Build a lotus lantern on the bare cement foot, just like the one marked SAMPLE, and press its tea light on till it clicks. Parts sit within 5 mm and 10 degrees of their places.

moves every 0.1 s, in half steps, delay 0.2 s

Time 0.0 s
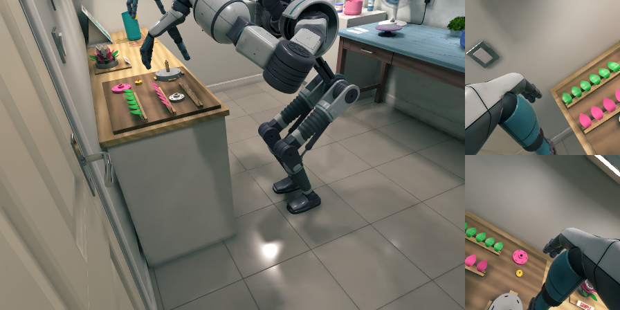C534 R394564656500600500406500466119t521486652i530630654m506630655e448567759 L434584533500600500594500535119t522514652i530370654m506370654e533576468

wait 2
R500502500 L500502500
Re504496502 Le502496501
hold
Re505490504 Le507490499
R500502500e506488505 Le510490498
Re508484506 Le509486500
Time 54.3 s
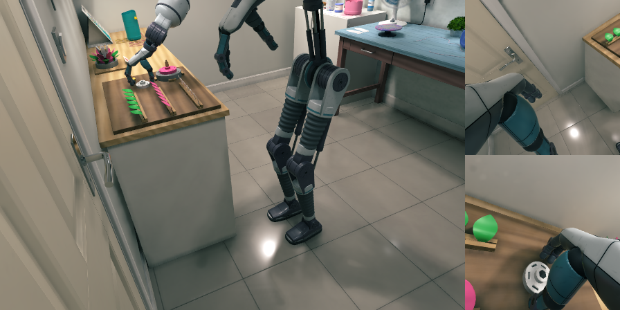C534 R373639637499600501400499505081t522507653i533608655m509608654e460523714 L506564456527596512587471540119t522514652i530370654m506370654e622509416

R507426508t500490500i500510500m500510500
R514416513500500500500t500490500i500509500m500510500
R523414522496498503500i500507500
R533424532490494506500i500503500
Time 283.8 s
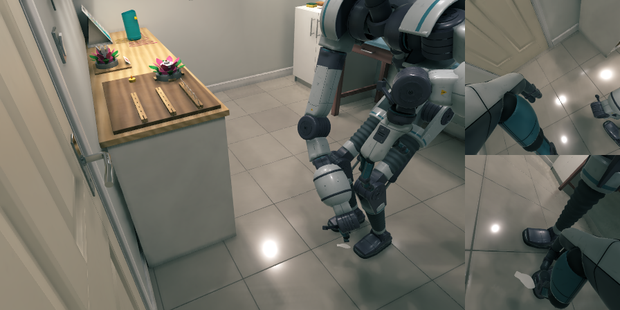C534 R618812516520598495526500597000t524548632i528565635m509555585e580684569 L599641432545587521579451537119t522514652i530370654m506370654e702569386

hold
hold
hold
hold
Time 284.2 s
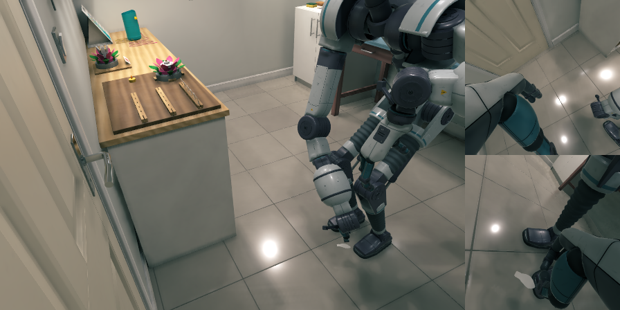C534 R618812516520598495526500597000t524548632i528565635m509555585e580684569 L599641432545587521579451537119t522514652i530370654m506370654e702569386

hold
hold
hold
hold
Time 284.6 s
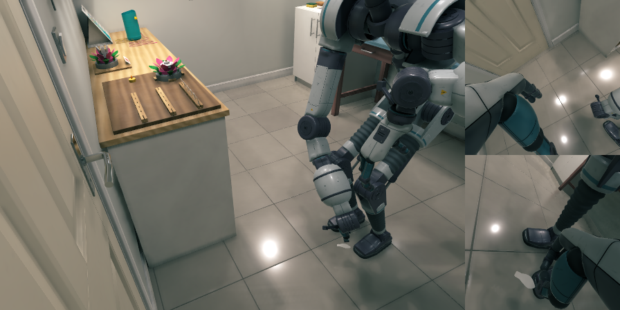C534 R618812516520598495526500597000t524548632i528565635m509555585e580684569 L599641432545587521579451537119t522514652i530370654m506370654e702569386

hold
hold
hold
hold
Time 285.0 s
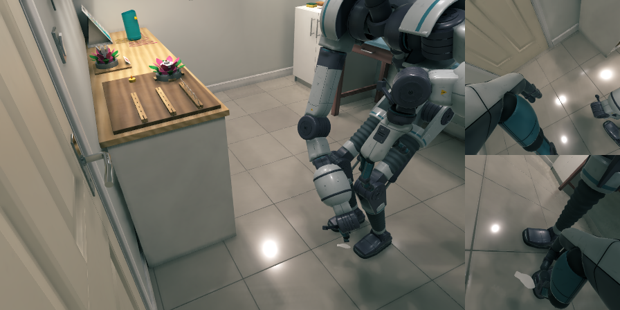C534 R618812516520598495526500597000t524548632i528565635m509555585e580684569 L599641432545587521579451537119t522514652i530370654m506370654e702569386

hold
hold
hold
hold
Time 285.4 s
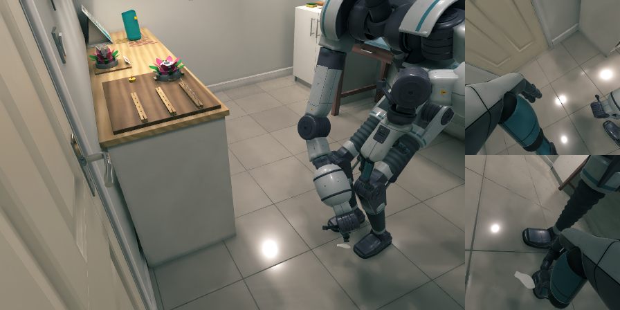C534 R618812516520598495526500597000t524548632i528565635m509555585e580684569 L599641432545587521579451537119t522514652i530370654m506370654e702569386

hold
hold
hold
hold
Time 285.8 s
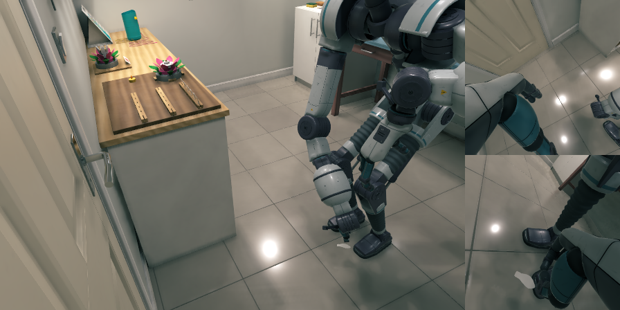C534 R618812516520598495526500597000t524548632i528565635m509555585e580684569 L599641432545587521579451537119t522514652i530370654m506370654e702569386

hold
hold
hold
hold
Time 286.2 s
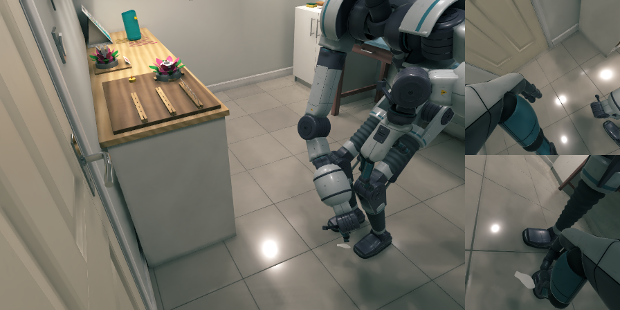C534 R618812516520598495526500597000t524548632i528565635m509555585e580684569 L599641432545587521579451537119t522514652i530370654m506370654e702569386

hold
hold
hold
hold
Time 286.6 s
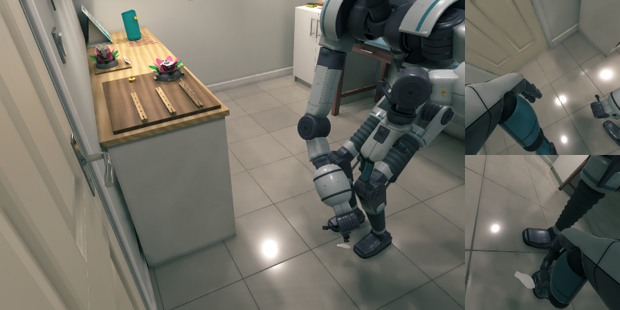C534 R618812516520598495526500597000t524548632i528565635m509555585e580684569 L599641432545587521579451537119t522514652i530370654m506370654e702569386

hold
hold
hold
hold
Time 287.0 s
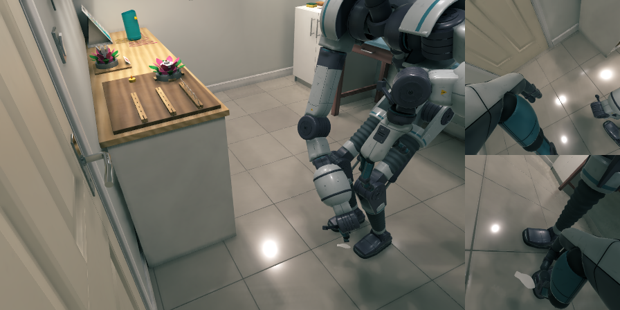C534 R618812516520598495526500597000t524548632i528565635m509555585e580684569 L599641432545587521579451537119t522514652i530370654m506370654e702569386

hold
hold
hold
hold
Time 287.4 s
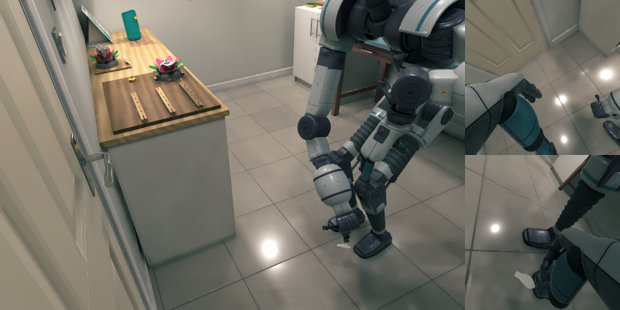C534 R618812516520598495526500597000t524548632i528565635m509555585e580684569 L599641432545587521579451537119t522514652i530370654m506370654e702569386

hold
hold
hold
hold
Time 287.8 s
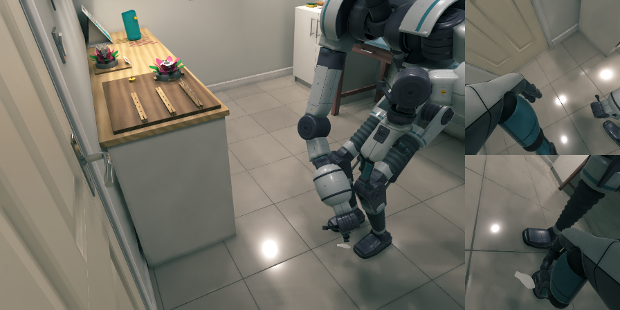C534 R618812516520598495526500597000t524548632i528565635m509555585e580684569 L599641432545587521579451537119t522514652i530370654m506370654e702569386

hold
hold
hold
hold
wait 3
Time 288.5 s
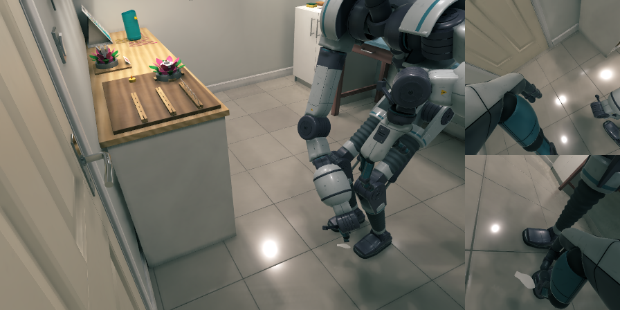C534 R618812516520598495526500597000t524548632i528565635m509555585e580684569 L599641432545587521579451537119t522514652i530370654m506370654e702569386

hold
hold
hold
hold
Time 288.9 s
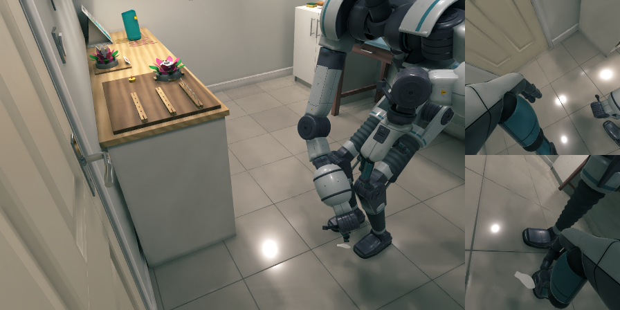C534 R618812516520598495526500597000t524548632i528565635m509555585e580684569 L599641432545587521579451537119t522514652i530370654m506370654e702569386

hold
hold
hold
hold
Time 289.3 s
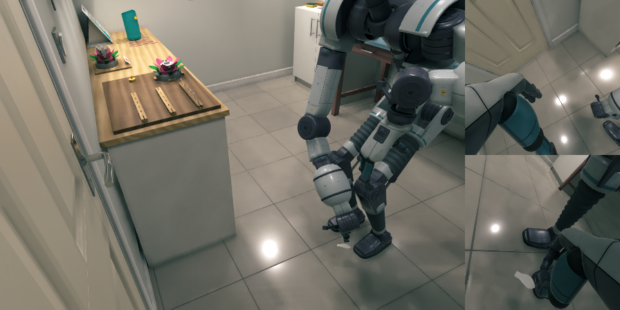C534 R618812516520598495526500597000t524548632i528565635m509555585e580684569 L599641432545587521579451537119t522514652i530370654m506370654e702569386

hold
hold
hold
hold
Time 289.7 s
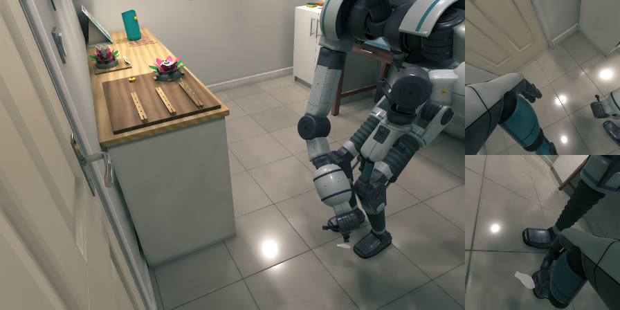C534 R618812516520598495526500597000t524548632i528565635m509555585e580684569 L599641432545587521579451537119t522514652i530370654m506370654e702569386

hold
hold
hold
hold
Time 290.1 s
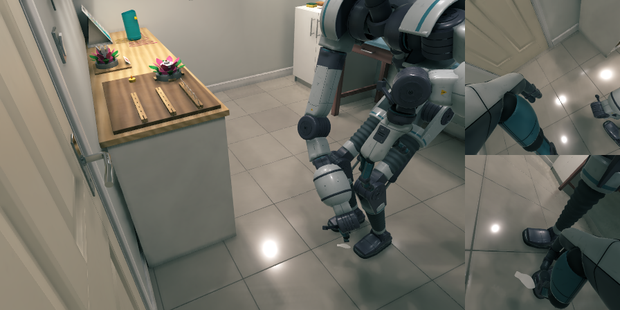C534 R618812516520598495526500597000t524548632i528565635m509555585e580684569 L599641432545587521579451537119t522514652i530370654m506370654e702569386

Rt500498500i500503500m500500501
Rt500491502i499512501m500499504
Rt500486502i498515500m500498505
Rt500486502i498516500m500500506
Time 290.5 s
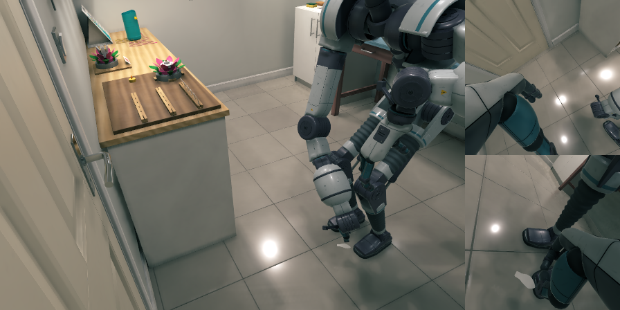C534 R618812516520598495526500597000t524545633i528569635m509554587e580684569 L599641432545587521579451537119t522514652i530370654m506370654e702569386

hold
Rt500497499
hold
hold
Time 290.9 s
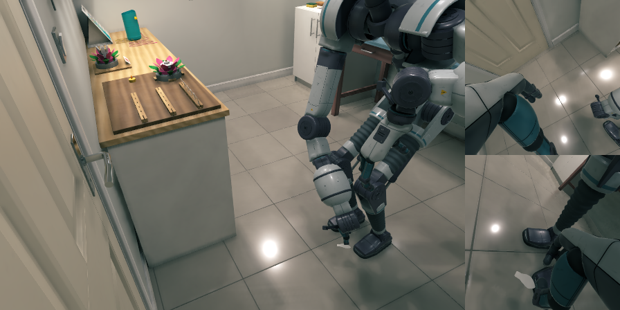C534 R618812516520598495526500597017t524532634i526585635m509554593e580684569 L599641432545587521579451537119t522514652i530370654m506370654e702569386

hold
hold
hold
hold
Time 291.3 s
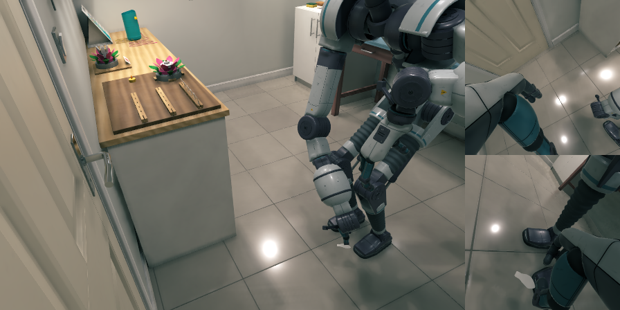C534 R618812516520598495526500597017t524532634i526585635m509554593e580684569 L599641432545587521579451537119t522514652i530370654m506370654e702569386

hold
hold
hold
hold
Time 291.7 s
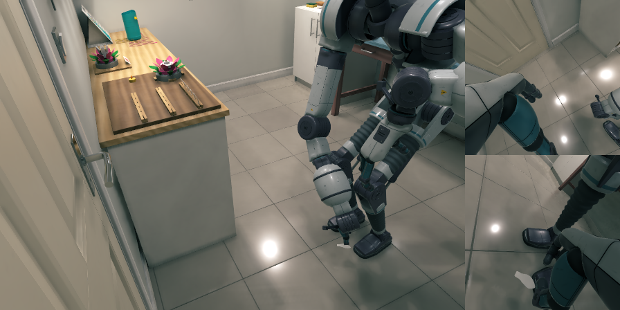C534 R618812516520598495526500597017t524532634i526585635m509554593e580684569 L599641432545587521579451537119t522514652i530370654m506370654e702569386

hold
hold
hold
hold
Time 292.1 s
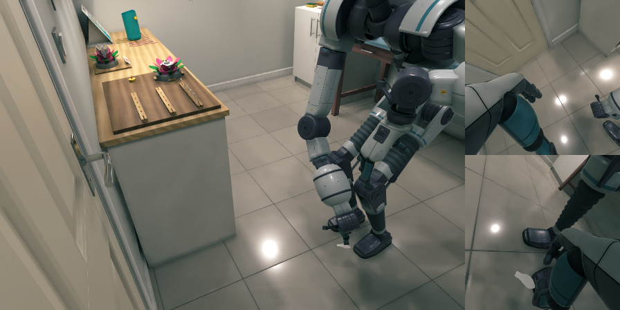C534 R618812516520598495526500597017t524532634i526585635m509554593e580684569 L599641432545587521579451537119t522514652i530370654m506370654e702569386

hold
hold
hold
hold
hold
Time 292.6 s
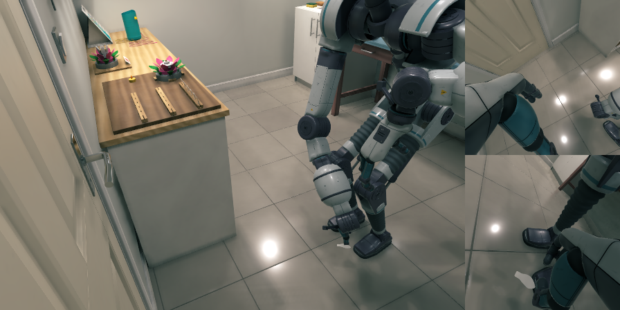C534 R618812516520598495526500597017t524532634i526585635m509554593e580684569 L599641432545587521579451537119t522514652i530370654m506370654e702569386

hold
hold
hold
hold
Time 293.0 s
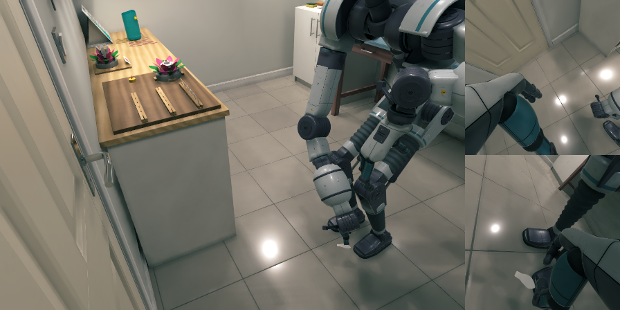C534 R618812516520598495526500597017t524532634i526585635m509554593e580684569 L599641432545587521579451537119t522514652i530370654m506370654e702569386

hold
hold
hold
hold
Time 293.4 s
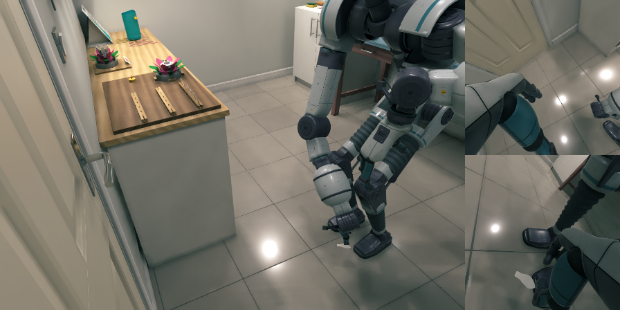C534 R618812516520598495526500597017t524532634i526585635m509554593e580684569 L599641432545587521579451537119t522514652i530370654m506370654e702569386

hold
hold
R501508498501502503500
R499516497504504506500
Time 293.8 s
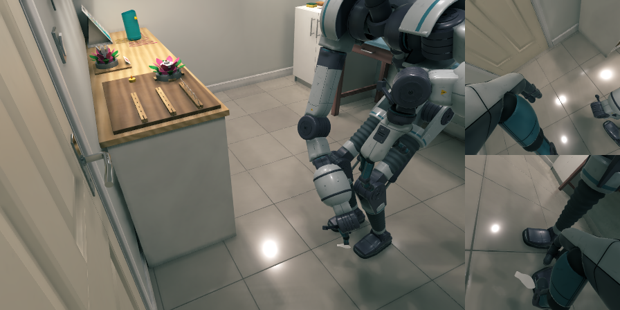C534 R618812516520598495526500597017t524532634i526585635m509554593e580684569 L599641432545587521579451537119t522514652i530370654m506370654e702569386

R499528497506504510500
R498538499507506512500
R498540499506506514500
R498538499505506512500
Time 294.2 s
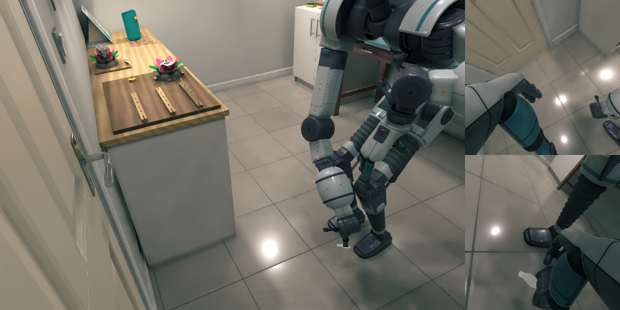C534 R618818515514599498529498596017t524532634i526585635m509554593e586684563 L599641432545587521579451537119t522514652i530370654m506370654e702569386

R501532498505504509500
R500524500
R500514500
R497510501e508494479
